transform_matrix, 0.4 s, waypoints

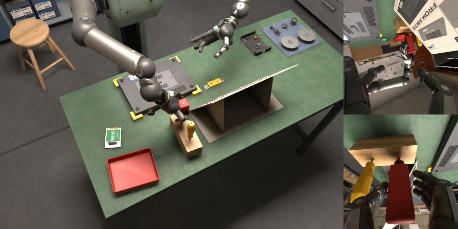R 713 -76 168, 5 54 -84, -100 9 -1, 54, tips 0 -37 144, 23 35 146, 0 35 146, -23 35 146. L 555 137 261, 38 -86 -34, 90 26 35, 71, tips 0 45 145, 23 -101 131, 0 -44 147, -23 -101 131. Base. Camera 1273 -429 1183, -47 25 -85, 46 89 1
right matrix: -0.071 -0.996 0.052 0.713 -0.839 0.088 0.537 -0.076 -0.540 -0.006 -0.842 0.168; gripper: 0.054; thumb: 0.000 -0.037 0.144; index: 0.023 0.035 0.146; middle: 0.000 0.035 0.146; ring: -0.023 0.035 0.146
left matrix: 0.211 0.902 0.377 0.555 0.434 0.259 -0.863 0.137 -0.876 0.346 -0.337 0.261; gripper: 0.071; thumb: 0.000 0.045 0.145; index: 0.023 -0.101 0.131; middle: 0.000 -0.044 0.147; ring: -0.023 -0.101 0.131
base: 0.000 0.000 0.000

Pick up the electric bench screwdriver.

right matrix: -0.074 -0.996 0.045 0.713 -0.834 0.087 0.544 -0.077 -0.546 0.003 -0.838 0.168; gripper: 0.045; thumb: 0.000 -0.032 0.144; index: 0.023 0.030 0.146; middle: 0.000 0.030 0.146; ring: -0.023 0.030 0.146
left matrix: 0.208 0.903 0.375 0.555 0.438 0.256 -0.862 0.137 -0.874 0.344 -0.343 0.261; gripper: 0.072; index: 0.023 -0.104 0.128; ring: -0.023 -0.104 0.128
